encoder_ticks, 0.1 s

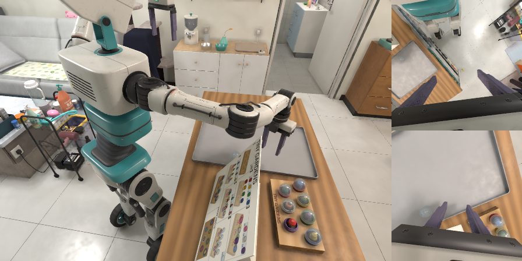R joints 86 81 -96 81 -90 80 4, 412 -567 100, -1 -1 -100, -8 -100 1, 59. L joints 143 16 -113 73 139 -101 51, 432 89 468, 0 0 -100, 0 100 0, 128. Torso joints 395. Base. Camera -345 -760 781, 60 50 -63, 64 -77 0
3026,2968,951,2967,1029,2959,2098,59,3675,2229,757,2884,3635,904,2632,128,395,0,0,2048

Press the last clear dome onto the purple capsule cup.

3014,2997,959,3107,1010,2955,2153,59,3675,2229,758,2883,3635,904,2632,128,395,0,0,2048
